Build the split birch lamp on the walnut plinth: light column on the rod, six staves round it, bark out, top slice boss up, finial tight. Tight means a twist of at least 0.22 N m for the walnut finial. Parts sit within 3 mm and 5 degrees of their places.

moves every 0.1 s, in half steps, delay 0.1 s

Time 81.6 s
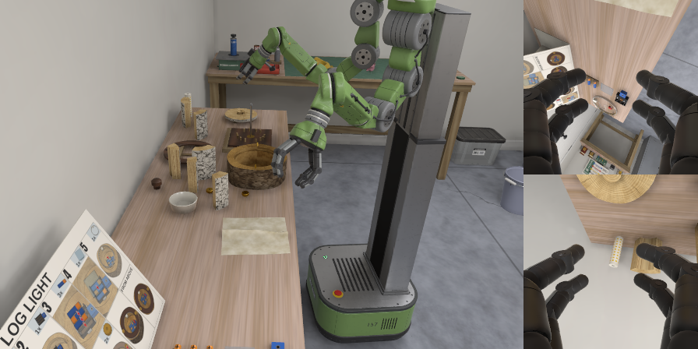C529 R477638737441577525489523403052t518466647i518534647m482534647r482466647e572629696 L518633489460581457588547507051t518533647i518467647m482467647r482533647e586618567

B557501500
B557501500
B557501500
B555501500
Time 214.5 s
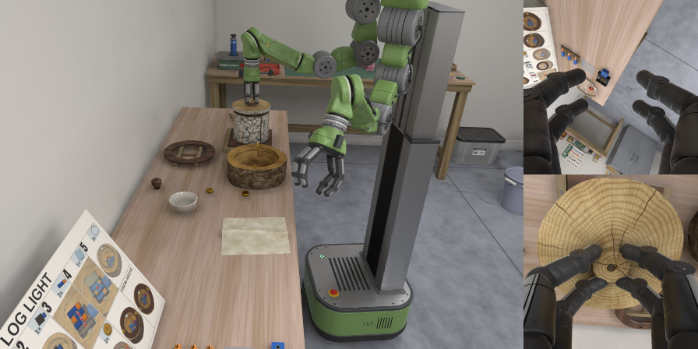C529 R494649677500600500513500401016t519485646i518517646m482512645r482489645e567609685 L537632477468581450585547522051t518533647i518467647m482467647r482533647e593620565

R500512502t498522489i503467482m503477489r503523489e502500500
R502510502i503467482m503477489r503522489e500498500
R503510504i503467482m503477489r503522489e500502500
R502508502i503467482m503477489r503522489e498506500
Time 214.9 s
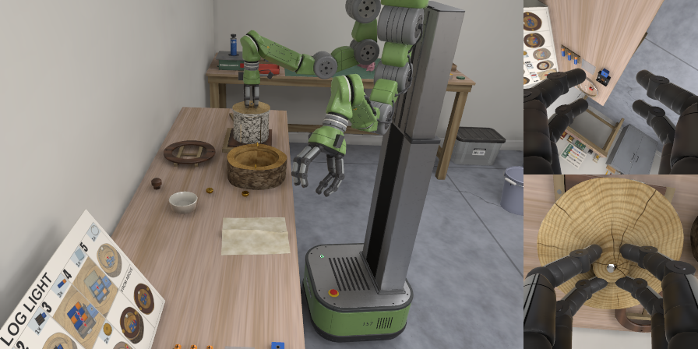C529 R493652678500600500513500401017t519484646i518517646m482512645r482489645e567610685 L537632477468581450585547522051t518533647i518467647m482467647r482533647e593619565

R502502502i503467482m503477489r503522489
Ri503467482m503477489r503522489
Ri503467482m503477489r503522489
Ri503467481m503477488r503522489
R502504502t499512495i502482492m502488495r502512495
R502502502t500500501i500499500m500499500r500501500
Rt500499500i500501500m500501500r500499500
Rt500499500i500501500m500501500r500499500
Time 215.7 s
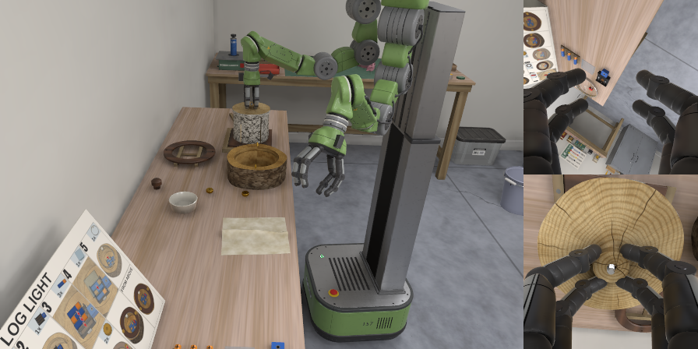C529 R493652678500600500513500401021t519482646i518519646m482514646r482487646e567610685 L537632477468581450585547522051t518533647i518467647m482467647r482533647e593619565

Rt500498500i500501500m500502500r500499500
Rt500498500i500502500m500503500r500498500
Rt499490500i500509500m500513500r500488500
Rt499484500i500515500m500519501r500481500
Rt499484500i500516501
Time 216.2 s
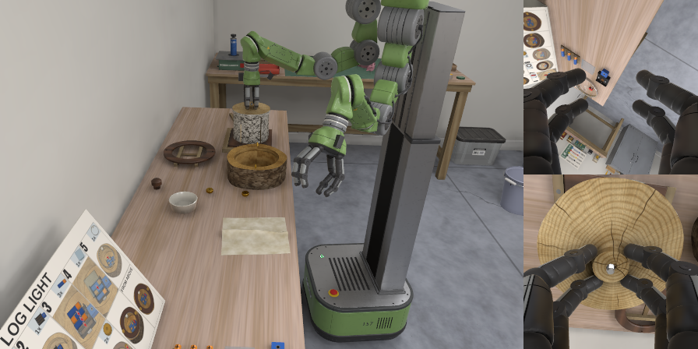C529 R493652677500600500513500401036t518474646i518525646m482525646r482477646e567610685 L537632477468581450585547522051t518533647i518467647m482467647r482533647e593619565

Rt500488500i500513501m500507501r500492501
Rt500497500i500510500m500501500r500499501
Rt500504500m500499500
Rt500506501
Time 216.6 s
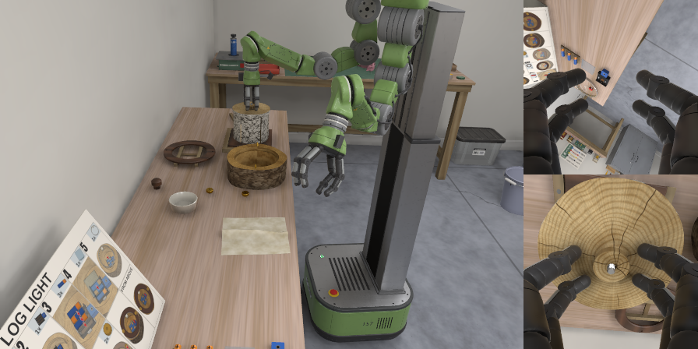C529 R493652678500600500513500401057t518465646i518538646m482532647r482469646e567610685 L537632477468581450585547522051t518533647i518467647m482467647r482533647e593619565

Ri500496500m500499500
Rt500502500i500492501
Rt500503499i500497500m500496499r500504499
Rt500511497i500489498m500485497r500514497
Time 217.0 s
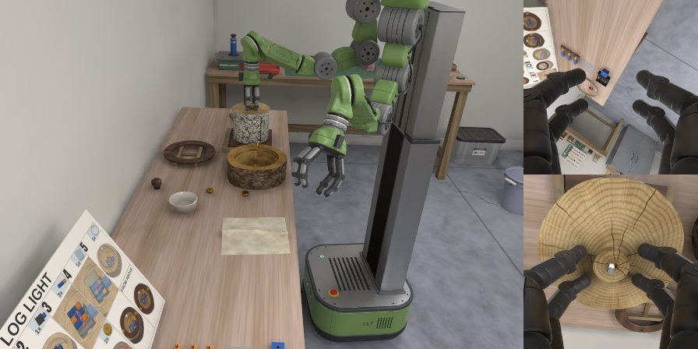C529 R493652678500600500513500401050t518469647i518535646m482531647r482469647e567610685 L537632477468581450585547522051t518533647i518467647m482467647r482533647e593619565

Rt501500500i500496500m500500501r500500501
Rt500497501i500496501m500504501r500496501
hold
Rm500506501r500494501
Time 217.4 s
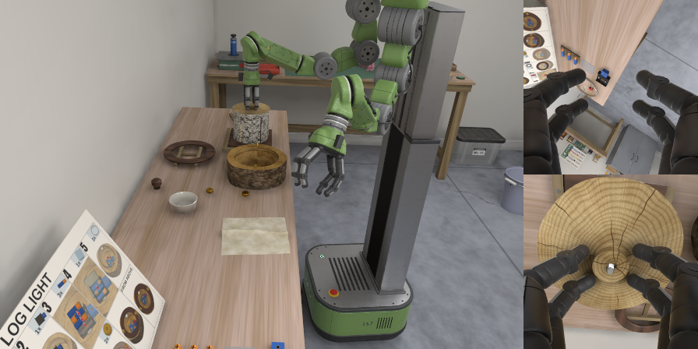C529 R493652677500600500513500401043t518470646i518530646m482528646r482472646e567610685 L537632477468581450585547522051t518533647i518467647m482467647r482533647e593619565

Rt500499500i500500501m500505501r500495501
R503498504
R503488504i500501501r500496500
R502472502m500501500r500498500
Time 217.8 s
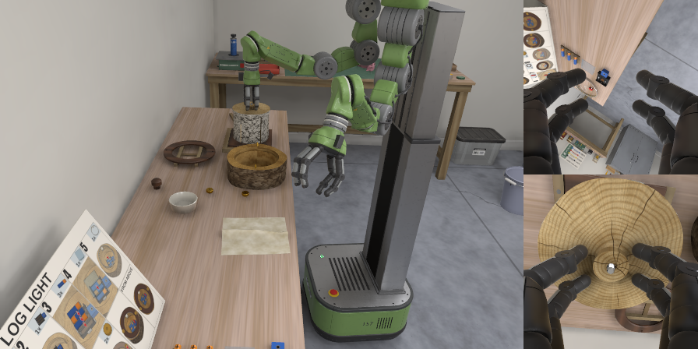C529 R493651678500600500513500401044t518470647i518530647m482532647r482468647e567610685 L537632477468581450585547522051t518533647i518467647m482467647r482533647e593620565

R502452500i500501500m500499500r500501500
R498444500499494504500i500500499m500498499r500502500
R494446501500488512500
R488458500501482520500e514486500 Le500502500
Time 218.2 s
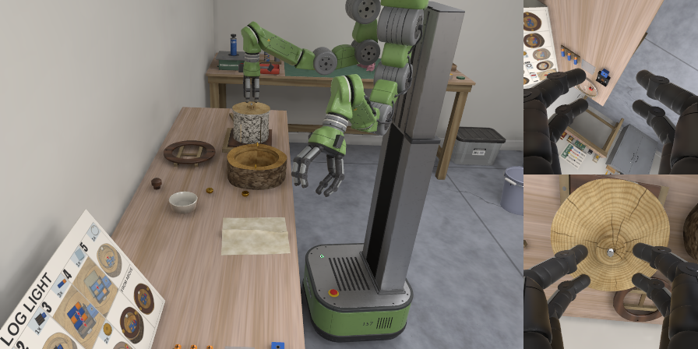C529 R492640677496600500518500402045t518470647i518530647m482531646r482469647e567605685 L537632477468581450585547522051t518533647i518467647m482467647r482533647e593619565

R479476497500474528500
R475490495501468532500
R471498496505466534500
R469500496507464535500
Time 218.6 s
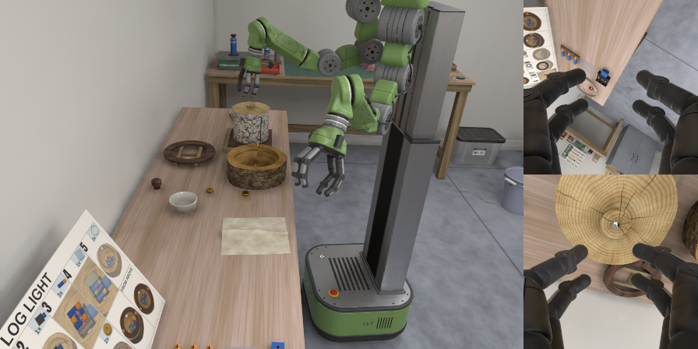C529 R486637676474597498538508408045t518470647i518530646m482530646r482469647e572609685 L537632477468581450585547522051t518533647i518467647m482467647r482533647e593620565

R469500494509462535500
R469500494511462535500
R469502494513464537500
R467502495517464534500
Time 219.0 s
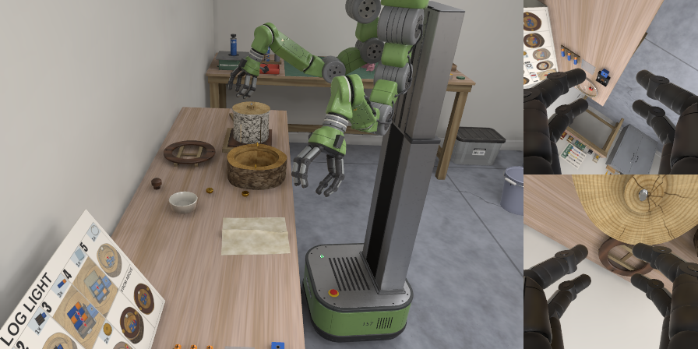C529 R479637675454589495556525421045t518470647i518530646m482530646r482469647e576614685 L537632477468581450585547522051t518533647i518467647m482467647r482533647e593620565

R465500495518466530500
R467500495518468524500
R473500496516474516500
R481500497514482510500
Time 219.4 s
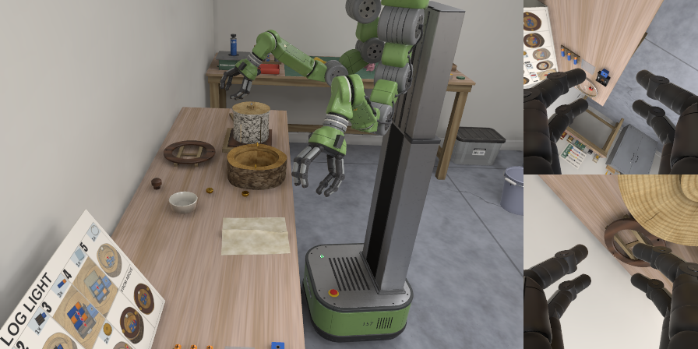C529 R471637673439579493567547443045t518470647i518530646m482530646r482469647e579619686 L537632477468581450585547522051t518533647i518467647m482467647r482533647e593620565

R490500497509488507500
R496500501505494505500
R500498502501498504500
hold
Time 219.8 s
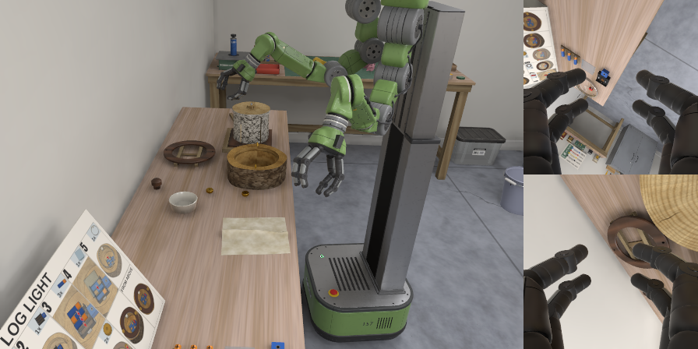C529 R469637672436577493568552449045t518470647i518530646m482530646r482469647e579619685 L537632477468581450585547522051t518533647i518467647m482467647r482533647e593620565

hold
hold
B501502500
B505507500
B510515500
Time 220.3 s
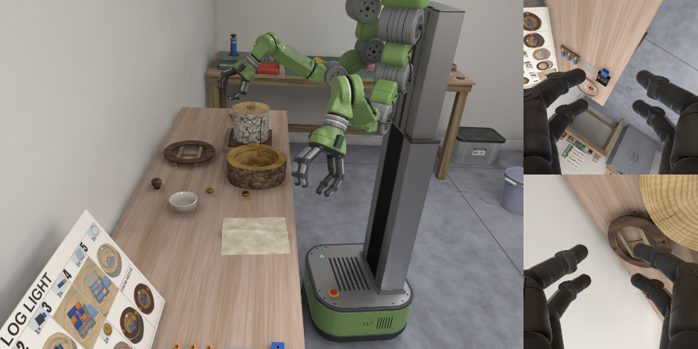C529 R468637672436577493568552448045t518470647i518530646m482530646r482469647e578619684 L537632477468581450585547522051t518533647i518467647m482467647r482533647e592620563

B515523500
B520530500
B525537500
B529543500
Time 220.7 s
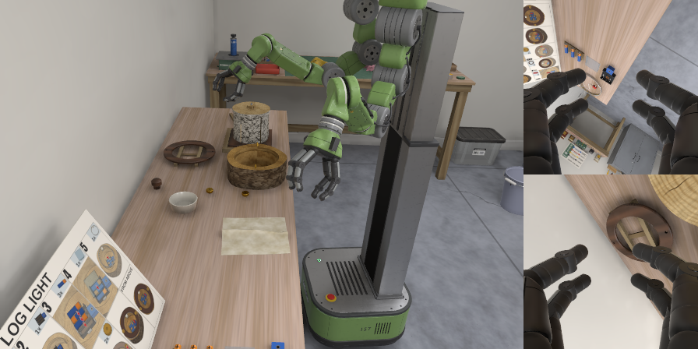C529 R463637661436576492568552448045t518470647i518530646m482530646r482469647e571619671 L531631466468581450585547522051t518533647i518467647m482467647r482533647e585620550

B533548500
B535552501
B537555501
R502500500 B538557500
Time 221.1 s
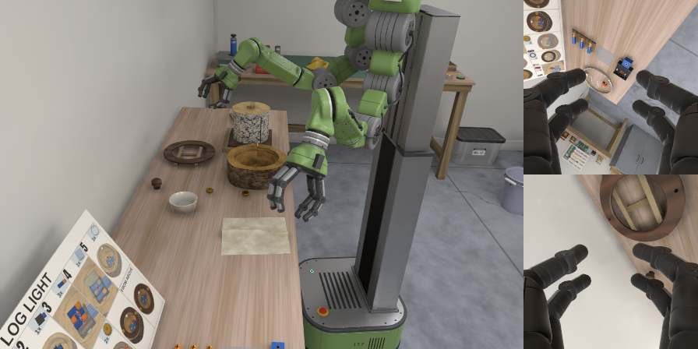C529 R450637638436577492568552449045t518470647i518530646m482530646r482469647e558619648 L519632443468581450585547522051t518533647i518467647m482467647r482533647e573620527

B539558500
B539558500
B538556500
B536554500
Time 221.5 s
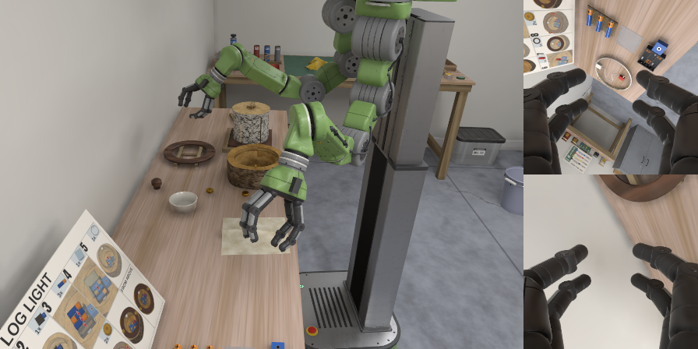C529 R435637611436577493568552449045t518470647i518530646m482530646r482469647e544619622 L504632416468581450585547522051t518533647i518467647m482467647r482533647e558620501

B534550501
B530545501
B526539500
B522533500
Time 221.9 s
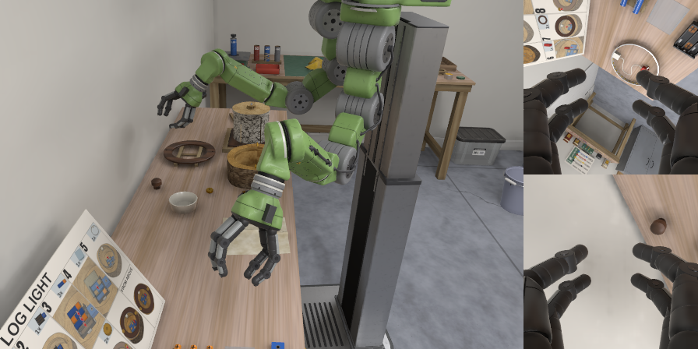C529 R423637589436577493568552449045t518470647i518530646m482530646r482469647e533619601 L492633394468581451585547523051t518533647i518467647m482467647r482533647e547620480

B518526500
B513519500
B507511500
hold
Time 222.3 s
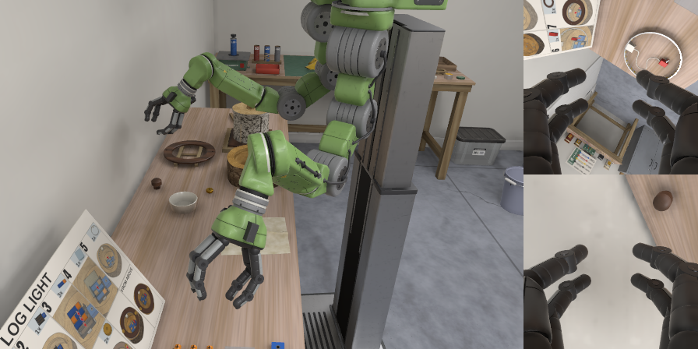C529 R417637578436577493568552449045t518470647i518530646m482530646r482469647e528619592 L486632383468581450585547523051t518533647i518467647m482467647r482533647e542620471

hold
hold
hold
hold
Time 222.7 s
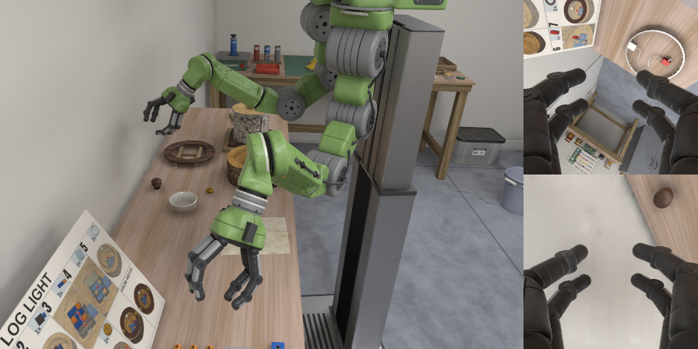C529 R418637579436577492568552449045t518470647i518530646m482530646r482469647e528619592 L487632383468581450585547522051t518533647i518467647m482467647r482533647e542620471

hold
hold
hold
hold
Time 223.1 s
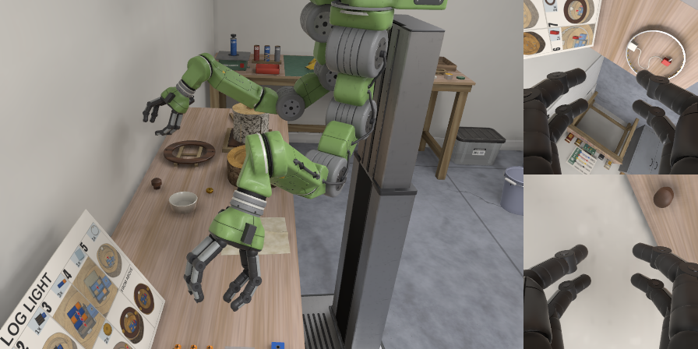C529 R417637578436577493568552449045t518470647i518530646m482530646r482469647e528619592 L486632382468581450585547523051t518533647i518467647m482467647r482533647e542620471

hold
R503498504502496502500
R500500500505492503500
R500500498510486503500
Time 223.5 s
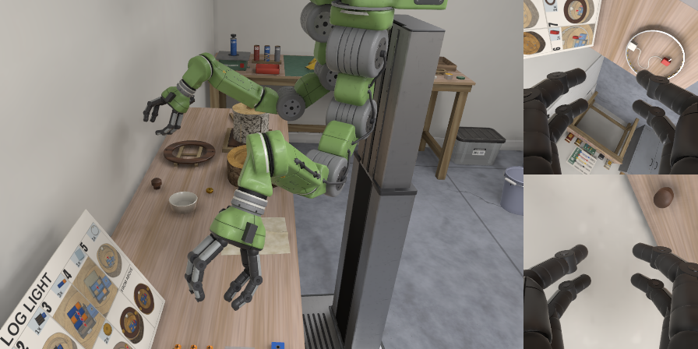C529 R417637578436576492569553451045t518470647i518530646m482530646r482469647e528619592 L487632383468581450585547522051t518533647i518467647m482467647r482533647e542620471

R498500498516480502500
R498498498524472497500
R497500496529464492500
R495510497530462484500
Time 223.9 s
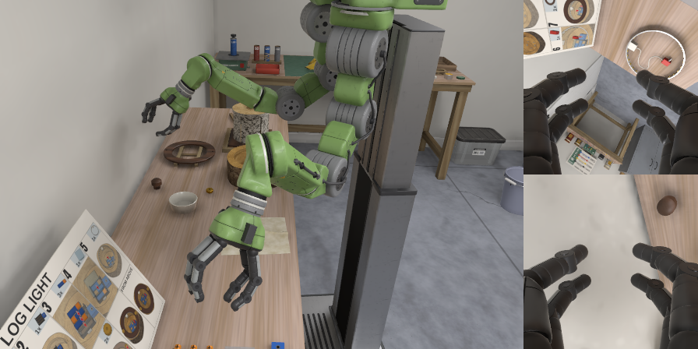C529 R416637577438578492576558472045t518470647i518530646m482530646r482469647e525618591 L486632383468581450585547522051t518533647i518467647m482467647r482533647e542620471

R494522497527462478500
R494536497526462472500
R494550497524462470500
R495564497522462469500
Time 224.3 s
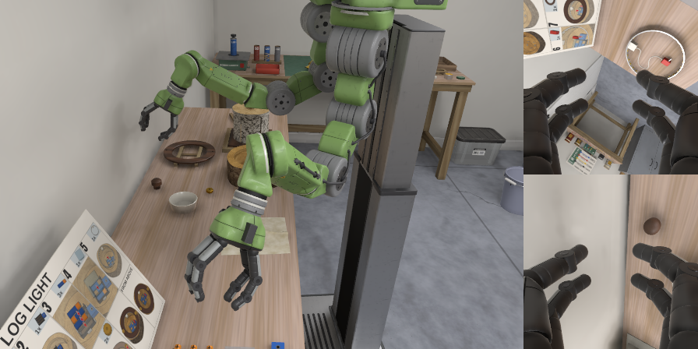C529 R415644576455589494589546507045t518470647i518530646m482530646r482469647e515612590 L486632383468581450585547522051t518533647i518467647m482467647r482533647e542620471

R495578497520460469500
R495586497516460468500
R495588497514460468500
R494580499510464468500
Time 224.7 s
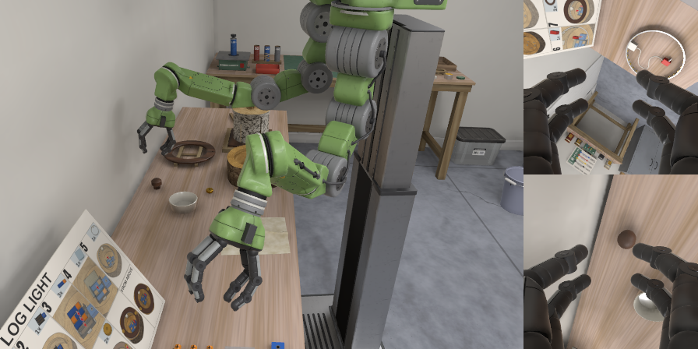C529 R414662575480598497590520539045t518470647i518530646m482530646r482469647e502607588 L486632383468581450585547522051t518533647i518467647m482467647r482533647e542620471

R494568499508470471500
R498548500505480479500
R502528500503488490500 L502498502
R502510502499494496500
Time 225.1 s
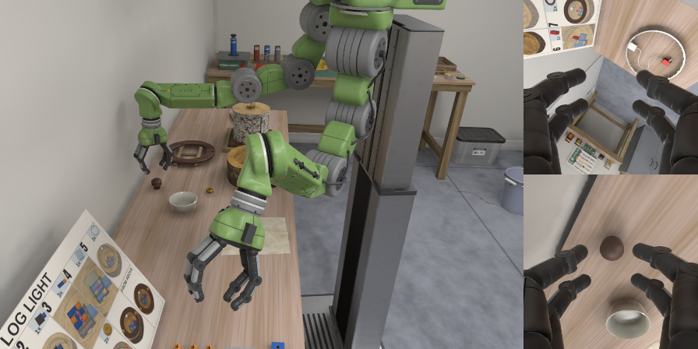C529 R414675574500600500583500556045t518470647i518530646m482530646r482469647e490602586 L486632383468581450585547522051t518533647i518467647m482467647r482533647e542620471

hold
hold
hold
R502510502t500503500i500498500m500498500r500503500e500516498 Le495510495
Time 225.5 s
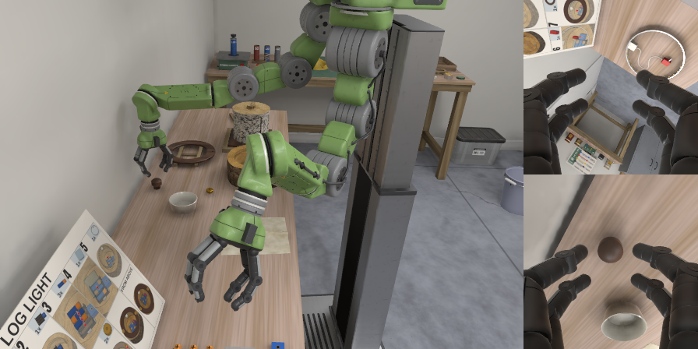C529 R414676574501600500581500558045t518470647i518530646m482530646r482469647e489602586 L487632383468581450585547522051t518533647i518467647m482467647r482533647e542620471

R502520500i500495499m500495499r500506499e500518498
R504530499t500514496i500480495m500481495r500520494
R502530500500500502500t500501500i500499500m500499500r500502500
R504534501t500510498i500487497m500487497r500513497
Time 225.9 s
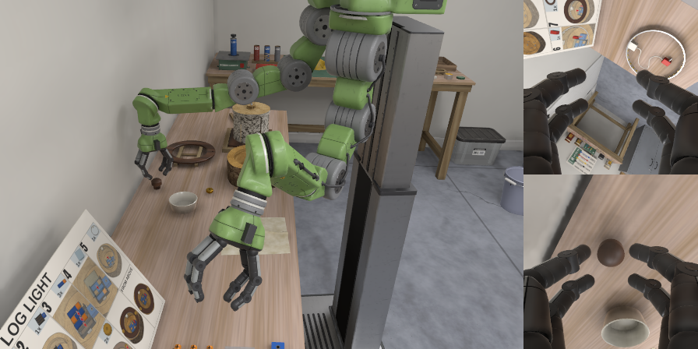C529 R414681574501600500582500558025t518478645i518519644m482520644r482481644e489605585 L486632383468581450585547522051t518533647i518467647m482467647r482533647e542621470

R504532501t500495502i500508503m500507503r500492503
R504526501m500506502
R503520504i500509502r500491502
hold
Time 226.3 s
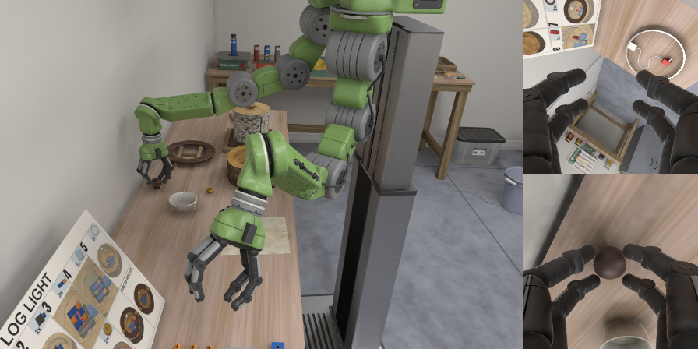C529 R414687574500600500582500558034t518475646i518524647m482524646r482476647e488606585 L486632383468581450585547522051t518533647i518467647m482467647r482533647e542621470

R502502502
hold
hold
Rt500503500i500497500m500497500r500503500
Rt500508500i500492500m500492500r500509500
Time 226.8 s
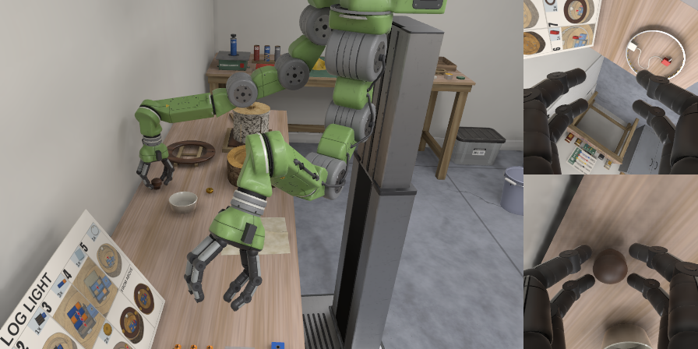C529 R414688574500600500582500558037t518474647i518527647m482526646r482474647e488606585 L486632383468581450585547522051t518533647i518467647m482467647r482533647e542621470

Rt500512500i500488500m500488500r500512500
Rt500504499i500495499m500495499r500505499
Rt500513495i500480493m500481493r500519493
Rt500501500i500496500m500500501r500503500
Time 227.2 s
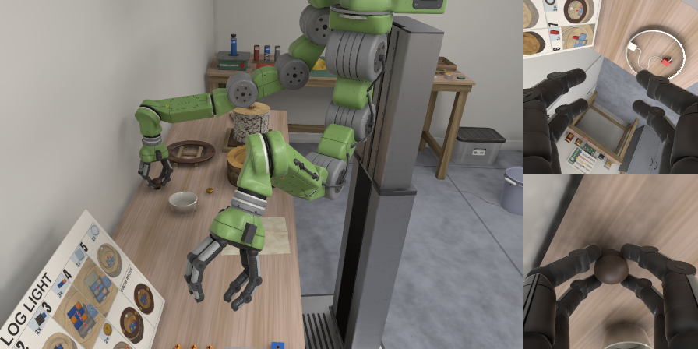C529 R414688574500600500582500558018t518483646i518517646m482517646r482483646e488606585 L486632383468581450585547522051t518533647i518467647m482467647r482533647e542621470

Rt500509497i500488496m500488496r500513495
Rt500520491i500473486m500473486r500528486
Rt500528484i500462475m500461475r500538475
R502488502t499524486i500465478m500465478r500535478
